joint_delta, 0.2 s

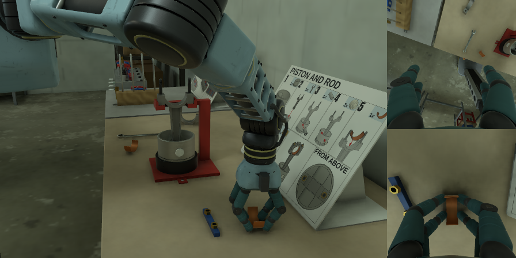R joints 90 74 -125 101 83 -56 58, 400 -399 17, 0 0 -100, 87 -50 0, 18, tips 19 -17 131, 19 17 131, -19 18 131, -19 -16 131. L joints 146 72 -114 107 -65 113 -53, 377 345 422, 0 0 -100, 0 -100 0, 112, tips 19 66 131, 19 -66 131, -19 -66 131, -19 66 131. Torso joints 740. Base. Camera -26 -833 416, 51 80 -33, 84 -54 0

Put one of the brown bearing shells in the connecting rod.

R529528515537492458502485t500503499i500495498m500495499r500504498 L500501500501500500500500
